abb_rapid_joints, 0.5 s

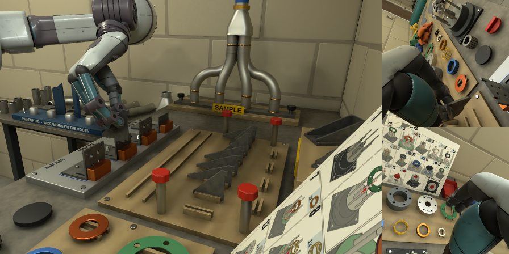R joints 136 34 -72 100 71 -97 62, 774 -60 322, 0 0 -100, 100 -1 0, 119, tips 21 -14 152, 30 130 154, 6 130 155. L joints -37 106 77 119 92 -43 -34, 713 286 132, 47 10 -87, -33 94 -7, 0, tips 21 -47 153, 29 -66 154, 6 -66 154. Torso joints 324. Base. Camera 1164 32 295, -66 68 -33, 71 70 2
T_ROB_R: MoveAbsJ [136.4,34.2,-71.9,100.5,70.6,-97.2,62.5], vmax, fine, tool0;
T_ROB_R: g_MoveTo 119.0;
T_ROB_R: Set_thumb [21.3,-13.6,151.9];
T_ROB_R: Set_index [29.9,129.6,153.6];
T_ROB_R: Set_middle [5.7,130.3,154.5];
T_ROB_L: MoveAbsJ [-37.5,105.5,76.8,119.2,92.1,-42.8,-33.6], vmax, fine, tool0;
T_ROB_L: g_MoveTo 0.0;
T_ROB_L: Set_thumb [21.3,-47.5,152.6];
T_ROB_L: Set_index [29.0,-66.1,154.4];
T_ROB_L: Set_middle [5.6,-66.0,154.2];
Set_torso [323.6];
Set_base [0.0,0.0,0.0];

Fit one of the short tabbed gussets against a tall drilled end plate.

T_ROB_R: MoveAbsJ [136.4,34.2,-72.0,100.4,70.6,-97.2,62.4], vmax, fine, tool0;
T_ROB_L: MoveAbsJ [-35.7,98.5,72.7,132.8,82.8,-42.3,-23.8], vmax, fine, tool0;
T_ROB_L: Set_thumb [23.7,-69.5,144.3];
T_ROB_L: Set_index [29.1,-51.6,148.4];
T_ROB_L: Set_middle [6.0,-58.5,150.6];
Set_base [0.1,0.1,0.0];
